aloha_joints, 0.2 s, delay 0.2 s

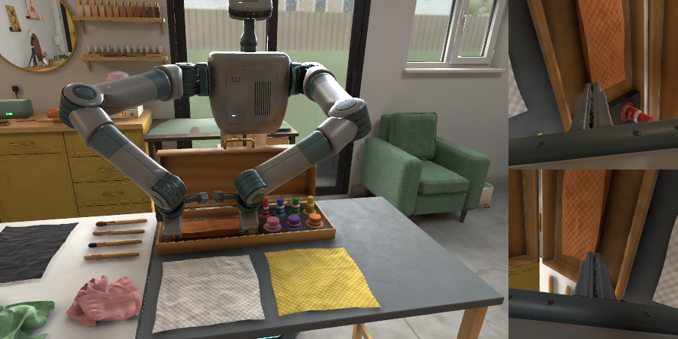R joints 88 41 -121 97 -67 80 -43, 441 -278 36, -58 -1 -82, 82 1 -58, 2. L joints 83 2 -115 79 -57 74 -23, 439 -71 36, -57 -1 -82, -82 -1 57, 2. Torso joints 748. Base. Camera 1376 -188 600, -92 15 -36, 15 99 1
[1.450, 0.034, -2.002, 1.382, -0.991, 1.299, -0.403, 0.02, 1.529, 0.716, -2.114, 1.698, -1.174, 1.395, -0.750, 0.02, 0.748, 0.000, 0.000, 0.000]

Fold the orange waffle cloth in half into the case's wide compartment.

[1.446, 0.036, -2.004, 1.380, -0.993, 1.299, -0.407, 0.00, 1.532, 0.707, -2.124, 1.694, -1.167, 1.386, -0.752, 0.00, 0.750, 0.000, 0.000, 0.000]
